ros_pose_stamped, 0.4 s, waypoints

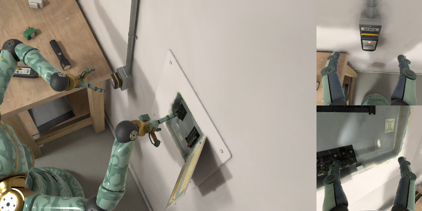R 557 -157 1335, 86 0 -50, -50 1 -86, 83, tips 0 -49 97, 0 49 97. L 448 160 1150, 83 0 -56, 0 -100 -1, 83, tips 0 50 96, 0 -49 96. Camera 230 -439 2383, 28 30 -91, 88 -45 13
right_pose: {position: {x: 0.5569, y: -0.1573, z: 1.3349}, orientation: {x: -0.612, y: 0.614, z: -0.351, w: 0.354}}
right_gripper: {position: 0.0832}
right_thumb: {thumb_x: 0.0000, thumb_y: -0.0493, thumb_z: 0.0965}
right_index: {index_x: 0.0000, index_y: 0.0490, index_z: 0.0969}
left_pose: {position: {x: 0.4478, y: 0.1599, z: 1.1496}, orientation: {x: -0.882, y: 0.001, z: -0.471, w: 0.003}}
left_gripper: {position: 0.0832}
left_thumb: {thumb_x: 0.0000, thumb_y: 0.0498, thumb_z: 0.0960}
left_index: {index_x: 0.0000, index_y: -0.0494, index_z: 0.0964}

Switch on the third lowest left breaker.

right_pose: {position: {x: 0.5470, y: -0.1582, z: 1.3348}, orientation: {x: -0.614, y: 0.613, z: -0.351, w: 0.353}}
right_thumb: {thumb_x: 0.0000, thumb_y: -0.0495, thumb_z: 0.0965}
left_pose: {position: {x: 0.4488, y: 0.1599, z: 1.1496}, orientation: {x: -0.882, y: 0.001, z: -0.471, w: 0.003}}
left_thumb: {thumb_x: 0.0000, thumb_y: 0.0503, thumb_z: 0.0958}
left_index: {index_x: 0.0000, index_y: -0.0496, index_z: 0.0963}
